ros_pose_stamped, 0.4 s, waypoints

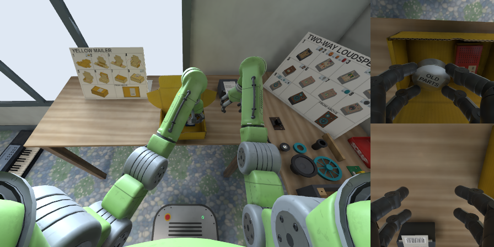R 590 -237 136, 15 0 -99, -3 100 0, 63, tips 19 -40 147, 18 40 147, -18 40 147, -18 -40 147. L 527 -28 129, 13 0 -99, -3 100 0, 36, tips 19 24 145, 18 -28 146, -18 -25 146, -18 22 146. Base. Head 0 55. Camera 106 -1 691, 57 0 -82, 0 -100 0
right_pose: {position: {x: 0.5898, y: -0.2368, z: 0.1359}, orientation: {x: -0.015, y: 0.997, z: 0.000, w: 0.074}}
right_gripper: {position: 0.0635}
right_thumb: {thumb_x: 0.0187, thumb_y: -0.0399, thumb_z: 0.1466}
right_index: {index_x: 0.0184, index_y: 0.0395, index_z: 0.1468}
right_middle: {middle_x: -0.0184, middle_y: 0.0397, middle_z: 0.1469}
right_ring: {ring_x: -0.0184, ring_y: -0.0398, ring_z: 0.1465}
left_pose: {position: {x: 0.5268, y: -0.0275, z: 0.1289}, orientation: {x: -0.013, y: 0.998, z: 0.001, w: 0.067}}
left_gripper: {position: 0.0359}
left_thumb: {thumb_x: 0.0187, thumb_y: 0.0240, thumb_z: 0.1454}
left_index: {index_x: 0.0184, index_y: -0.0279, index_z: 0.1459}
left_middle: {middle_x: -0.0184, middle_y: -0.0247, middle_z: 0.1463}
left_ring: {ring_x: -0.0184, ring_y: 0.0219, ring_z: 0.1458}
base: {forward: 0.0000, left: 0.0000, turn_left: 0.000}
head: {pan: 0.002, tilt: 0.961}

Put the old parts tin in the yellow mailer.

right_pose: {position: {x: 0.5898, y: -0.2369, z: 0.1360}, orientation: {x: -0.015, y: 0.997, z: 0.000, w: 0.074}}
right_gripper: {position: 0.0633}
right_index: {index_x: 0.0184, index_y: 0.0392, index_z: 0.1468}
right_middle: {middle_x: -0.0184, middle_y: 0.0400, middle_z: 0.1469}
right_ring: {ring_x: -0.0184, ring_y: -0.0397, ring_z: 0.1466}
left_pose: {position: {x: 0.5270, y: -0.0273, z: 0.0845}, orientation: {x: -0.013, y: 0.998, z: 0.001, w: 0.067}}
left_gripper: {position: 0.0208}
left_thumb: {thumb_x: 0.0167, thumb_y: -0.0080, thumb_z: 0.1303}
left_index: {index_x: 0.0244, index_y: 0.0201, index_z: 0.1189}
left_middle: {middle_x: -0.0124, middle_y: 0.0203, middle_z: 0.1193}
left_ring: {ring_x: -0.0124, ring_y: -0.0201, ring_z: 0.1198}
base: {forward: -0.0001, left: -0.0001, turn_left: 0.000}
